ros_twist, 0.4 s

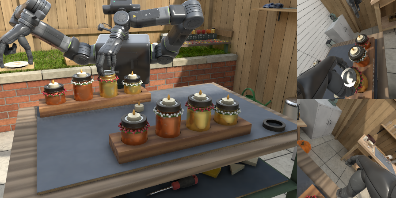R 538 -359 1077, 1 -1 -100, 55 -83 2, 80, tips 15 0 124, 24 94 125, 6 95 125, -10 40 66, -22 39 60. L 418 -46 1012, 1 -1 -100, -88 47 -2, 59, tips 16 -8 124, 23 -82 126, 7 -82 125, -10 -41 60, -21 -40 54. Base. Camera 1468 107 1290, -93 2 -36, 2 100 0

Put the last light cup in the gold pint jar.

right_twist: {linear: {x: 0.000, y: 0.000, z: 0.000}, angular: {x: 0.00, y: 0.00, z: 0.00}}
right_gripper: {position: 0.060}
right_thumb: {thumb_x: 0.000, thumb_y: 0.017, thumb_z: 0.000}
right_index: {index_x: 0.000, index_y: -0.016, index_z: 0.000}
right_middle: {middle_x: -0.001, middle_y: -0.016, middle_z: 0.000}
right_ring: {ring_x: 0.000, ring_y: 0.000, ring_z: -0.003}
right_little: {little_x: 0.001, little_y: 0.000, little_z: -0.003}
left_twist: {linear: {x: 0.001, y: 0.000, z: 0.001}, angular: {x: 0.00, y: 0.00, z: 0.00}}
left_gripper: {position: 0.065}
left_thumb: {thumb_x: -0.001, thumb_y: 0.015, thumb_z: 0.000}
left_index: {index_x: -0.001, index_y: -0.013, index_z: 0.000}
left_middle: {middle_x: 0.000, middle_y: -0.012, middle_z: 0.000}
left_ring: {ring_x: 0.000, ring_y: 0.000, ring_z: 0.000}
left_little: {little_x: 0.000, little_y: 0.000, little_z: 0.000}
cmd_vel: {linear: {x: 0.000, y: 0.000}, angular: {z: 0.000}}
